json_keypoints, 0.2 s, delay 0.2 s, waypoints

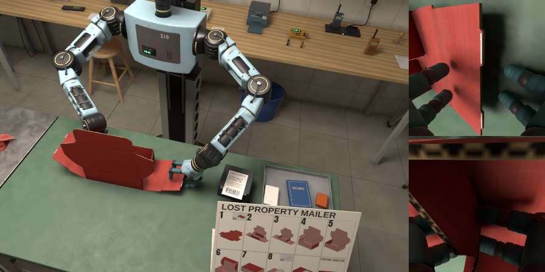R 541 -100 827, 16 -7 -99, -13 99 -9, 0, tips 19 -7 108, 19 6 107, -19 6 104, -19 -8 105. L 498 250 843, 5 -51 -86, -8 86 -51, 59, tips 19 37 120, 19 -38 122, -19 -38 122, -19 35 121. Base. Camera 1155 528 1882, -65 -19 -74, -33 94 5
{"right": {"points": [522.5, -91.2, 944.8, 542.4, -109.5, 827.5, 539.9, -89.8, 825.7], "thumb": [18.5, -7.4, 107.5], "index": [18.6, 6.4, 107.2], "middle": [-18.6, 6.1, 104.0], "ring": [-18.6, -7.7, 104.7]}, "left": {"points": [491.3, 310.8, 945.9, 494.3, 283.3, 822.7, 500.9, 216.1, 862.9], "thumb": [18.5, 36.9, 119.7], "index": [18.6, -38.0, 121.9], "middle": [-18.6, -38.0, 122.0], "ring": [-18.6, 34.9, 121.1]}, "base": [0.0, 0.0, 0.000]}

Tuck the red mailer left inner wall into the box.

{"right": {"points": [523.8, -90.2, 935.5, 542.0, -110.1, 818.1, 539.4, -90.1, 816.1], "thumb": [18.5, 2.8, 99.3], "index": [18.6, -8.1, 93.3], "middle": [-18.6, -8.6, 94.5], "ring": [-18.6, 8.4, 94.0]}, "left": {"points": [497.5, 268.0, 979.8, 501.2, 232.4, 861.3, 506.3, 181.1, 892.2], "thumb": [18.5, 31.9, 118.0], "index": [18.6, -29.8, 118.9], "middle": [-18.6, -29.6, 118.9], "ring": [-18.6, 29.4, 118.6]}, "base": [0.0, 0.1, 0.001]}
